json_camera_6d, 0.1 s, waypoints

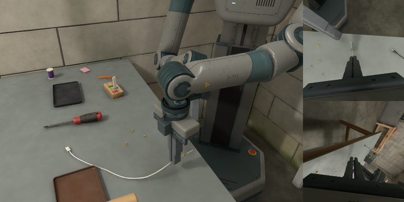R 123 95 773, -12 90 -42, 31 -37 -88, 6. L 67 162 714, 5 80 60, 56 47 -68, 3. Camera 583, 1 -83 -56
{"right": {"position": [0.123, 0.095, 0.773], "rotation": [0.943, 0.235, 0.237, 0.312, -0.370, -0.875], "gripper": 0.006}, "left": {"position": [0.067, 0.162, 0.714], "rotation": [0.826, -0.367, 0.428, 0.561, 0.471, -0.680], "gripper": 0.003}}

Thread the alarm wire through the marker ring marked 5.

{"right": {"position": [0.123, 0.094, 0.774], "rotation": [0.944, 0.230, 0.236, 0.309, -0.372, -0.875], "gripper": 0.006}, "left": {"position": [0.067, 0.162, 0.714], "rotation": [0.828, -0.367, 0.424, 0.559, 0.474, -0.680], "gripper": 0.005}}
